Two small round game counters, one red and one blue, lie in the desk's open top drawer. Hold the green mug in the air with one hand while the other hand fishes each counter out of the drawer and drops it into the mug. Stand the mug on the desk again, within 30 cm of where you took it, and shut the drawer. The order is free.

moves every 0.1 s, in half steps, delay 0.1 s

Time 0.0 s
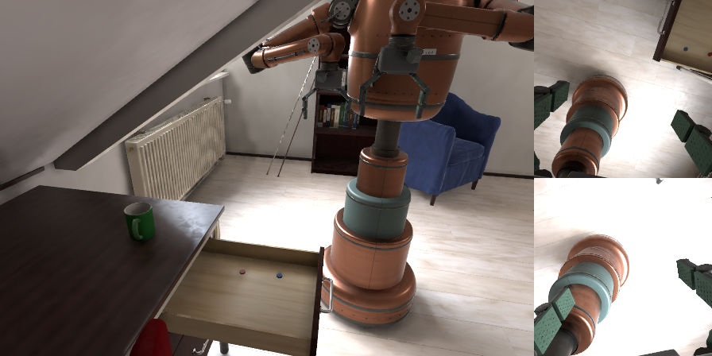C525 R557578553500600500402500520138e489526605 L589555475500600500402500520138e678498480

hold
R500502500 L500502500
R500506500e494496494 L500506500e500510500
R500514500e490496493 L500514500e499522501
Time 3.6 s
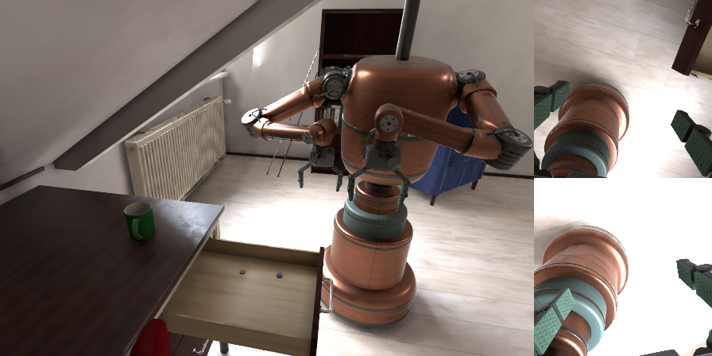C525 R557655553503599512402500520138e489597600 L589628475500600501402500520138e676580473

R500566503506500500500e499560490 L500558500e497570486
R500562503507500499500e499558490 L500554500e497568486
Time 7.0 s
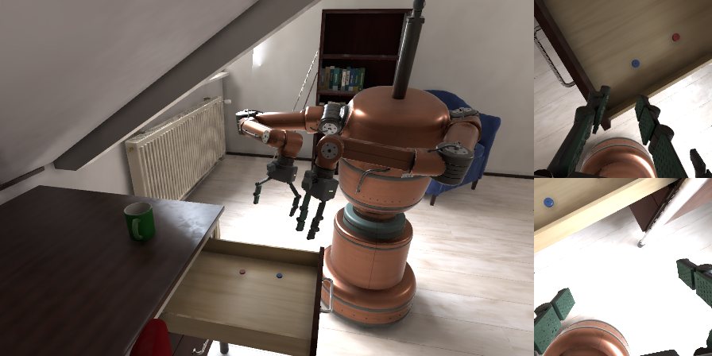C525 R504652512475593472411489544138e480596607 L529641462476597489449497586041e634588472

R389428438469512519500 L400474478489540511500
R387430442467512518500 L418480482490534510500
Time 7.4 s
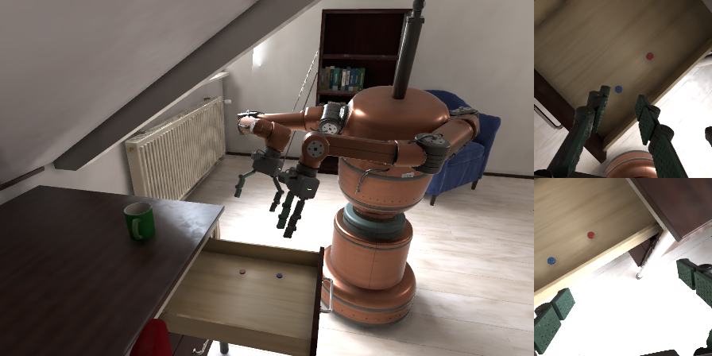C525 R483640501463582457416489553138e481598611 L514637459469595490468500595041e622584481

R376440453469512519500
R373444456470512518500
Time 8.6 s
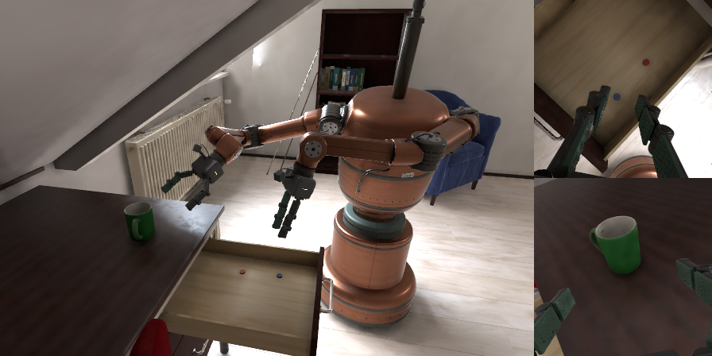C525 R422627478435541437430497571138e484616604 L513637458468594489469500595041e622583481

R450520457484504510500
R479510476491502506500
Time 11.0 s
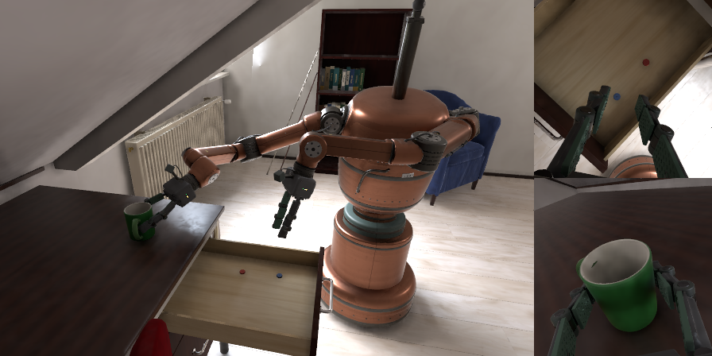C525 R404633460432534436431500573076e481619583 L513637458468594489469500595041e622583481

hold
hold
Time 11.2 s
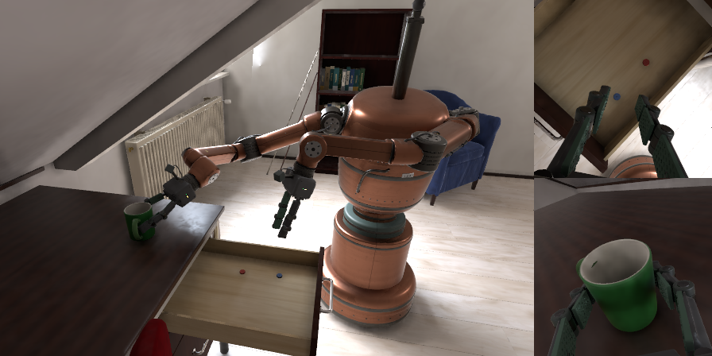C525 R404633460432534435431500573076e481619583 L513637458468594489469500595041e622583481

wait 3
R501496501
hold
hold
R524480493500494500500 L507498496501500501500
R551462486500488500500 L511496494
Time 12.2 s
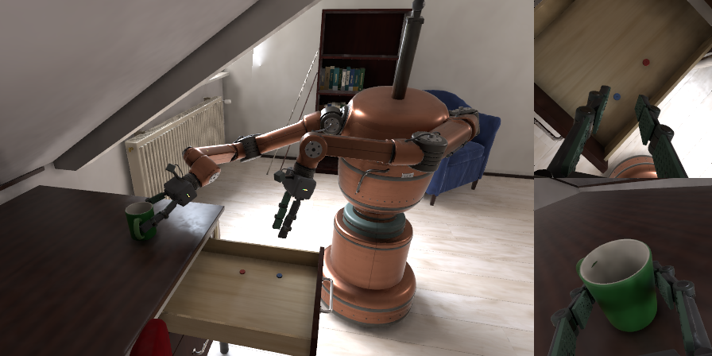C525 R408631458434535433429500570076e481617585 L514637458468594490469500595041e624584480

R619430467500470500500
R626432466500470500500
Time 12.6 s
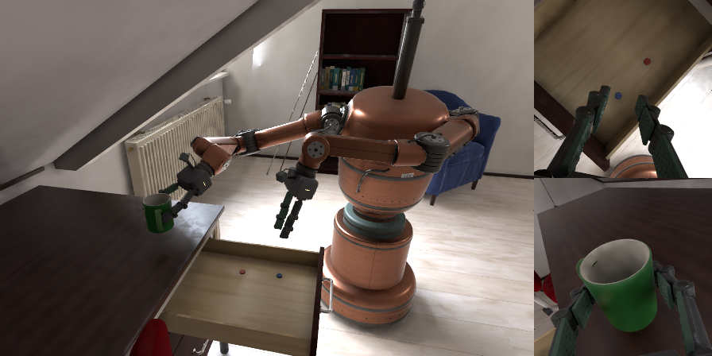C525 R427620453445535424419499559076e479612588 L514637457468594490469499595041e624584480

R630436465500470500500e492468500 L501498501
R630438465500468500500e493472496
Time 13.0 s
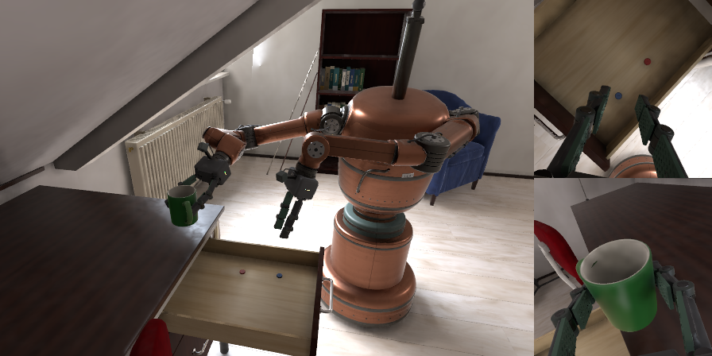C525 R450609446460535415409499542076e478607587 L514637457468594490469499595041e624583480

R616442470499472499500
R598452474500478500500
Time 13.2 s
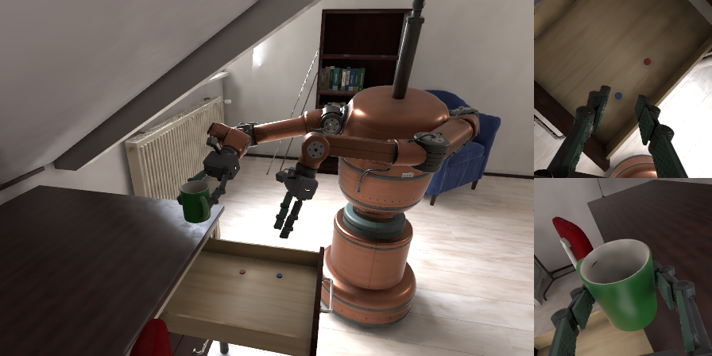C525 R460604444467535412406500535076e477603586 L514637457468594490469499595041e624583480

R562468484500484500500
R534480492
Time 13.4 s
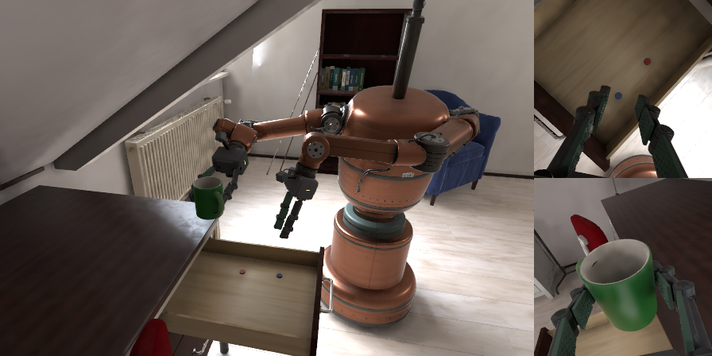C525 R465602442471535411405500531076e476601585 L514637457468594490469499595041e624583480

Re500506497
hold
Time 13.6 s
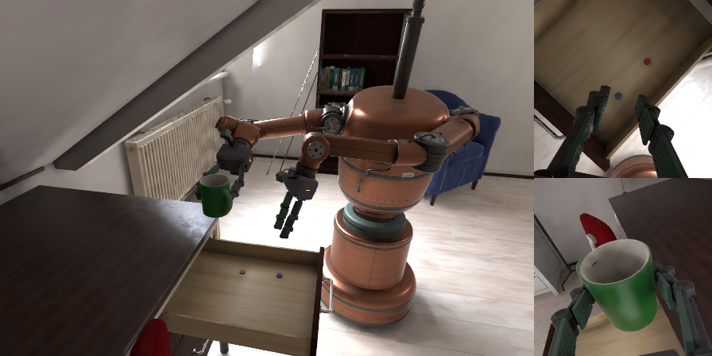C525 R468601442473535410404500529076e476601584 L514637457467594490469499595041e624584480

hold
hold
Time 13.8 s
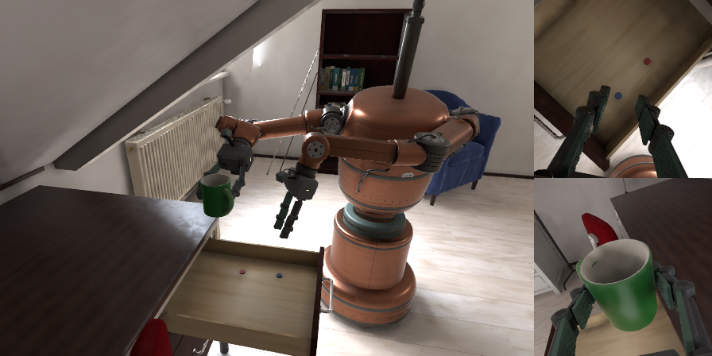C525 R468601442473535410404500528076e476602584 L514637457468594490469499595041e624584480

R501496501
hold
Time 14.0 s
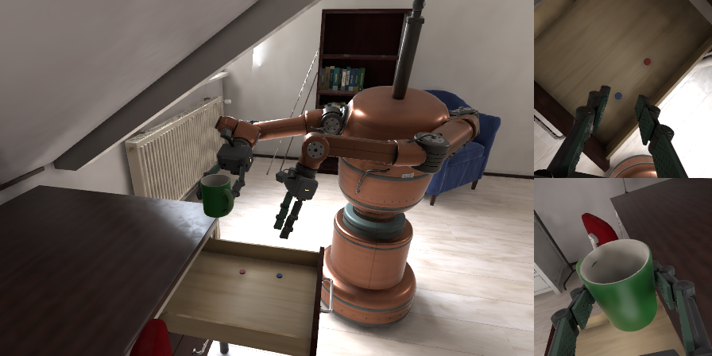C525 R468601442473535410404500528076e476602584 L514637457467594490469499595041e624584480

L503496500
hold
hold
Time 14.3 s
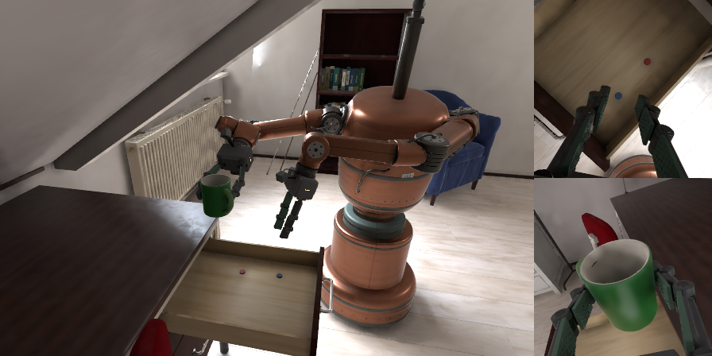C525 R468601441473535410404500528076e476602584 L514637457467594490469499595041e624584480

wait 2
R501502501e499494504 L501502501
R500512500e496482507 L501514501e499530499
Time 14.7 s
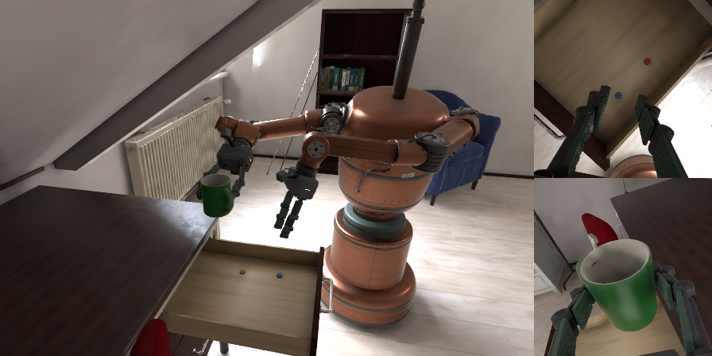C525 R468601441473535410404500529076e476602584 L514637457467594490469499595041e624584480

R501528499e493480510 L503530500e496558493
R500546497e491488508 L501548499503500500500e494584489
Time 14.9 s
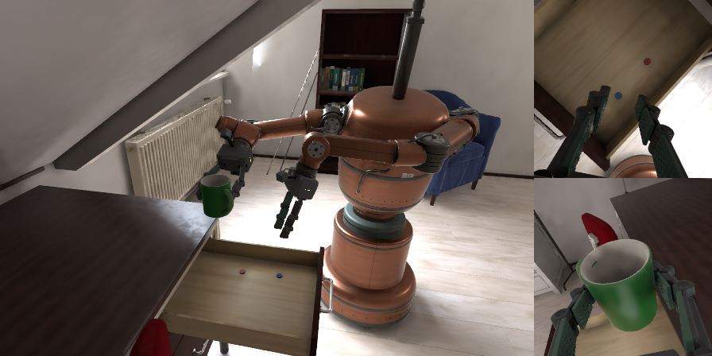C525 R468602442473535410404500529076e476600585 L514638457468594490469500595041e624587479

R501560496e493506507 L500562497e495598483
R501568499e496522504 L500570500e495604480
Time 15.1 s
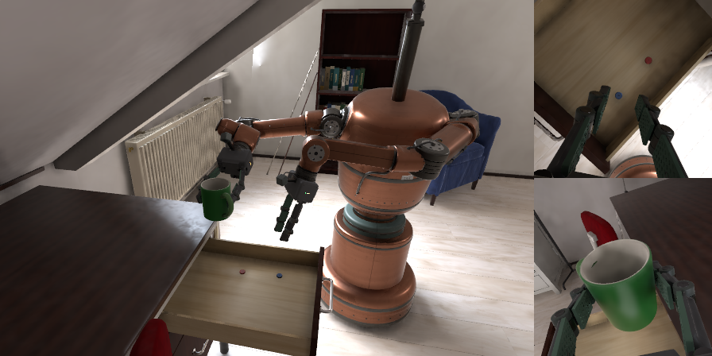C525 R468606441473535410404500529076e475600586 L515642457468594491469499595041e624595478

R501564499500500500500e496534501 L500566500e495598480
R503558500e497542500 L501558501e495590480
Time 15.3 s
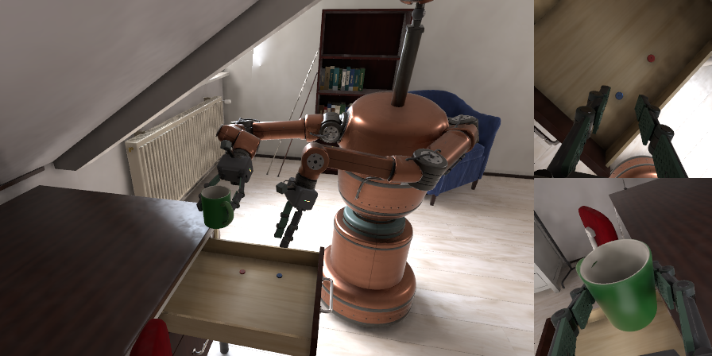C525 R468614441473535410404500529076e475602586 L514650457468594491469498595041e623603476

R503554500e497548497 L501554499e496584482
R501550501501500501500e499552499 L503552500e496580482
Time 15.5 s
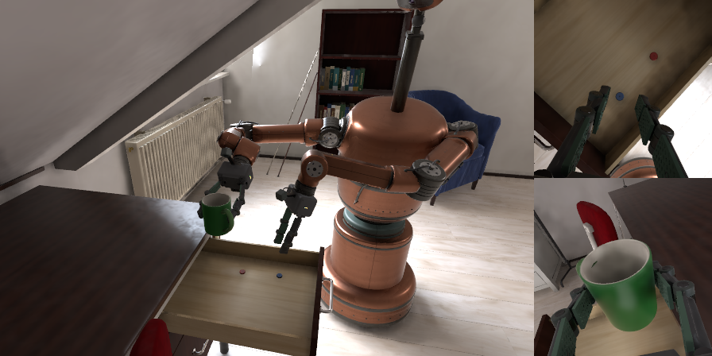C525 R468618441473535410404500528076e475606586 L514654457468594491469498595041e623610475

R501546501e499554499 L501548501e496576482
R501544501e500556497 L501546501e493572482
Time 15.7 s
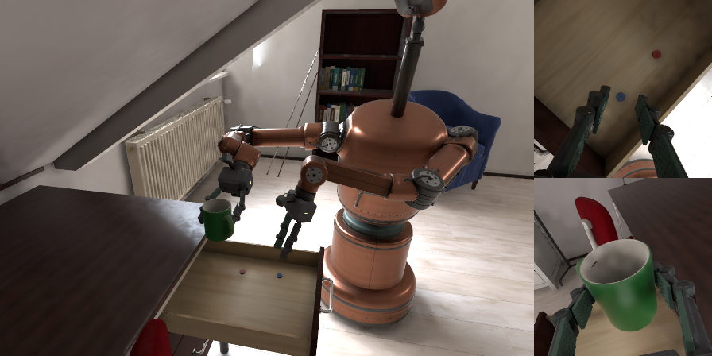C525 R468622441473535410404500528076e475610586 L514658457467594491469498595041e623617473

R501546501500500500500e500558497 L501548501e493574482
R500548500e500562497 L500550500e492576483
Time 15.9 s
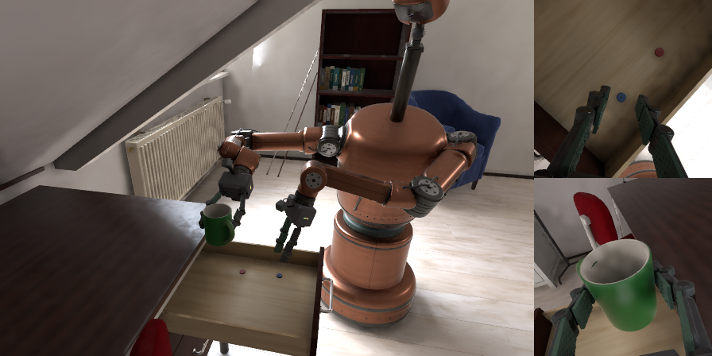C525 R468626441473536411404499528076e475615586 L514662457467594491469498595041e622622472

R501548501e500564497 L501550501e492578483
R501544501e500566497 L501546501e492576483
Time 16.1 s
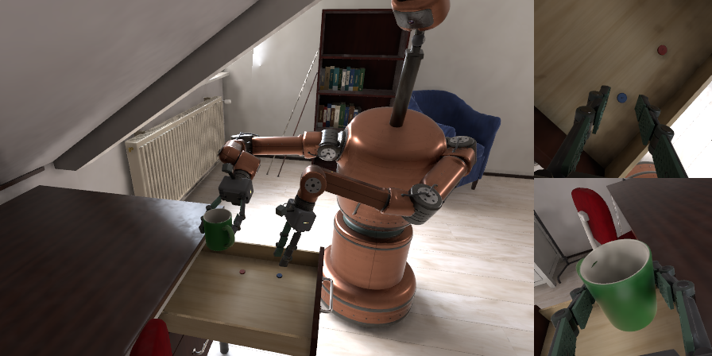C525 R468630441473536411404499528076e475620586 L514666457468594491469498595041e622629470

R503544503e501566499 L501546501e490578484
R503544503e501568499 L501546501e489580486
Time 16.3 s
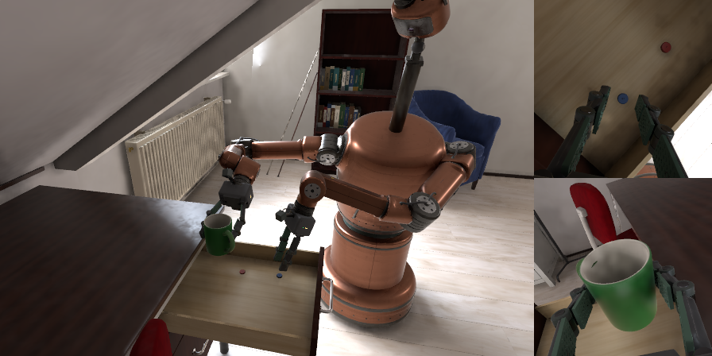C525 R468634441473536411404499528076e475625585 L514670457467594491469498595041e621635469

R503542503e501568499 L501544501e486580489
R501530504497500500500e501566499 L501534501497500500500e486576489
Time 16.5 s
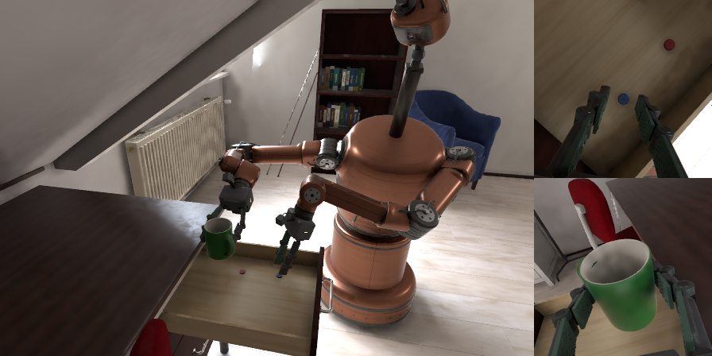C525 R468639441473536411404499528076e475631585 L514675457467594491469498595041e620642468

Re503548500 L501518501e484558496
L501504504e489534500
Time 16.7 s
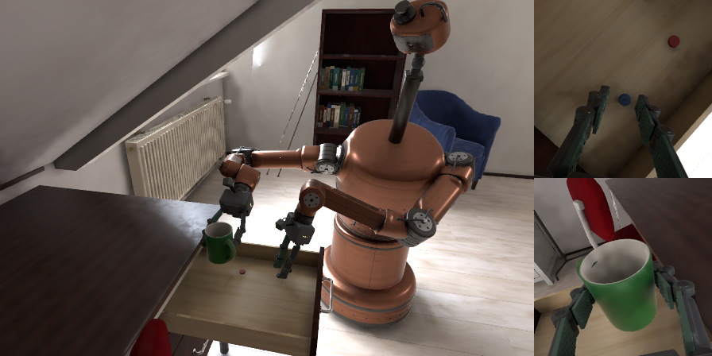C525 R468641441473535410404500528076e475636585 L514677457467594491469499595041e619648467

R503494503 Le493512504
hold
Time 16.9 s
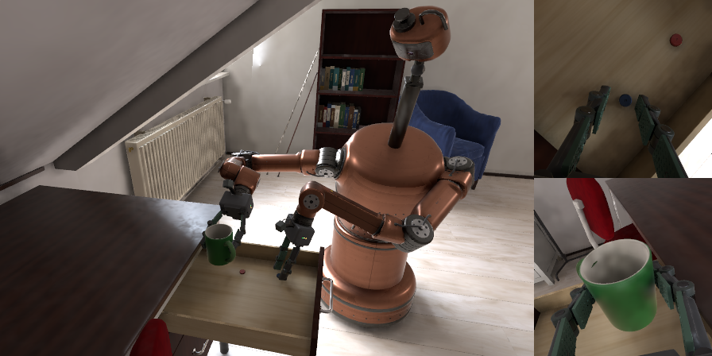C525 R468640441474535410404500528076e475637585 L514677457468594490469500595041e618649467

hold
hold
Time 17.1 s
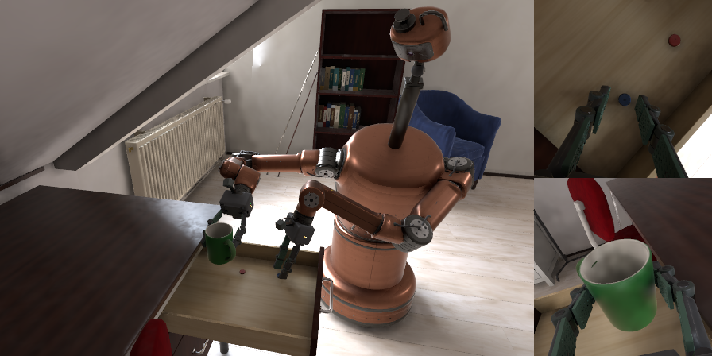C525 R468640442473535410404500528076e475637586 L514677458468594490469500595041e618649468

hold
hold
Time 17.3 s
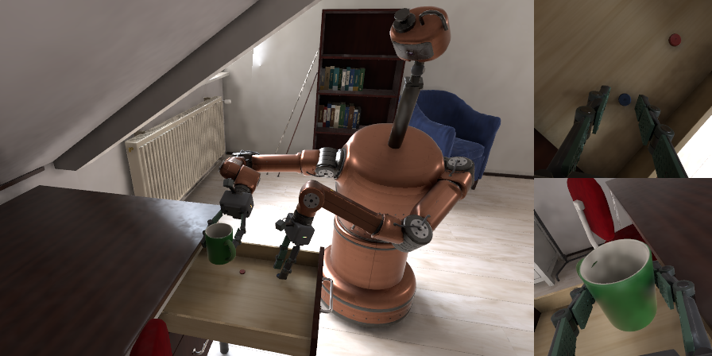C525 R468641442473535410404500528076e475637586 L514677457468594490469500595041e618649468

L499502501
L496506501
L493510501
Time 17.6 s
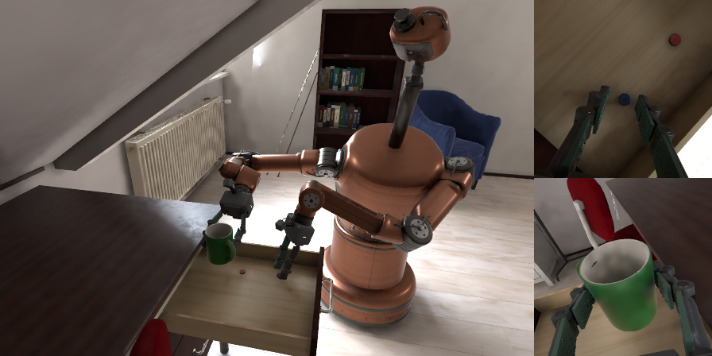C525 R468641442473535410404500528076e475637586 L514677458468594490469499595041e618649468

L491510503
L491510503
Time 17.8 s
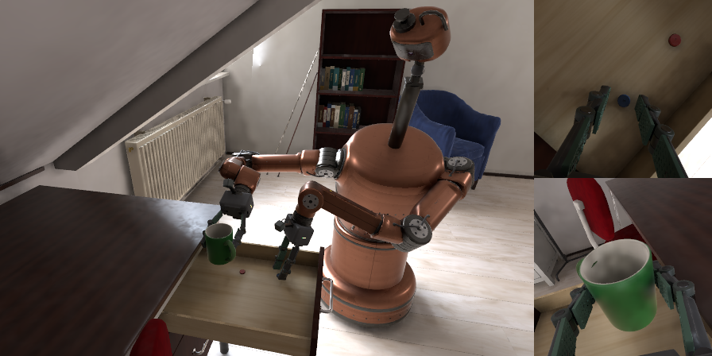C525 R468641442473535410404500528076e475637585 L513678458468594490469499595041e618649468

L491510503
L496510501
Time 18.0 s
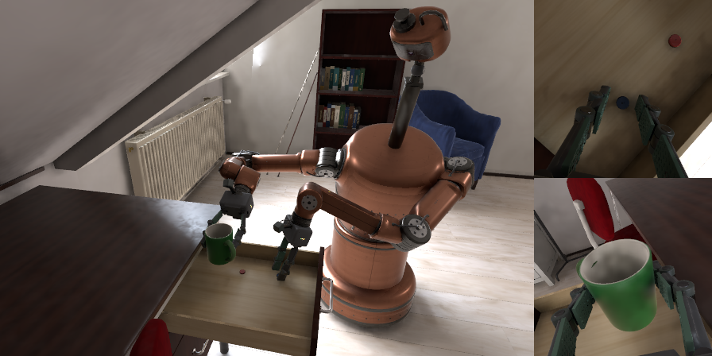C525 R468641442473535410404500528076e475637585 L512679458468594490469500595041e617649469

L497512500
L500512500
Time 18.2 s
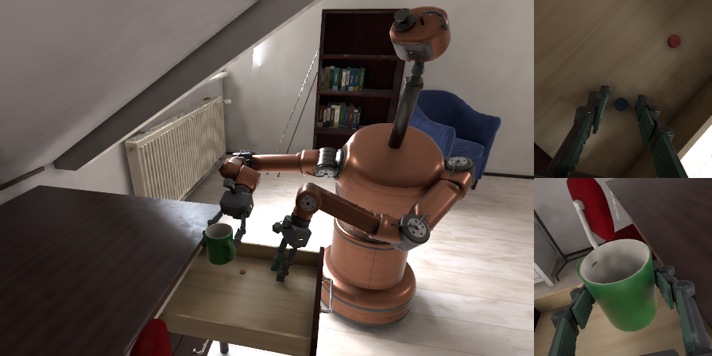C525 R468641442473535410404500528076e475637585 L512680458468594490469500595041e617649469

L501512501
L501498501
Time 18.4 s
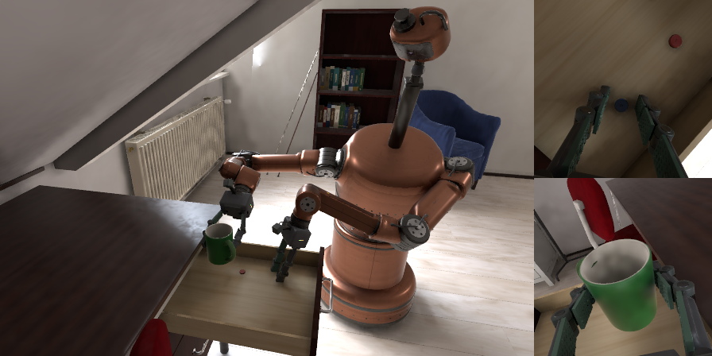C525 R468640442473535410404500528076e475637585 L512680458467594489469500595041e617650469

hold
hold
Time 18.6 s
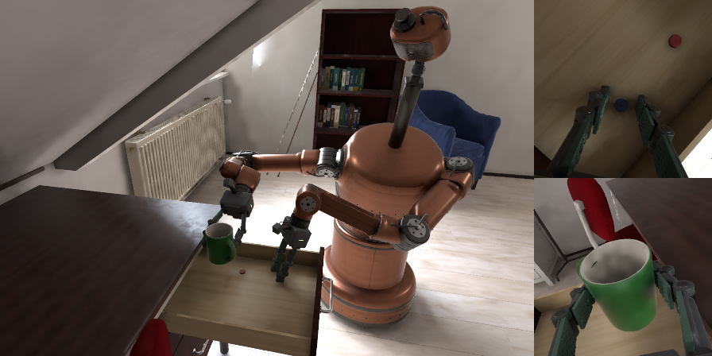C525 R468641442473535410404500528076e475637585 L512680458468594490469500595041e617650469

hold
hold
